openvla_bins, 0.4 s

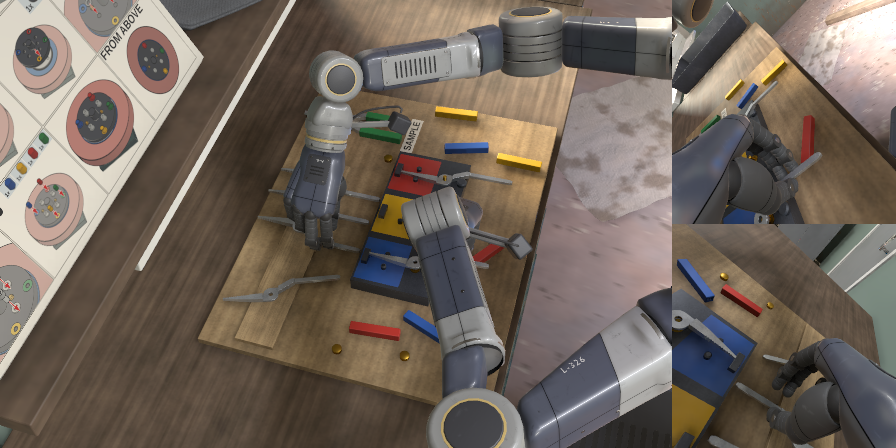R -12 12 1342, 5 63 77, -32 74 -59, 18, tips 15 30 124, 24 63 125, 6 63 126, -10 40 66, -22 39 60. L 175 47 1296, 1 63 78, -37 73 -58, 2, tips 14 -37 124, 23 -54 125, 6 -53 126, -10 -43 56, -22 -42 51. Base. Camera 1094, -5 -64 -77

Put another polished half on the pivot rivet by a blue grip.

128 128 128 128 128 128 49 128 128 128 128 128 128 128 128 128 128 128 128 128 128 128 128 134 135 128 128 128 0 128 128 128 128 128 128 128 127 128 128 128 128 128 128 128 128 128 128
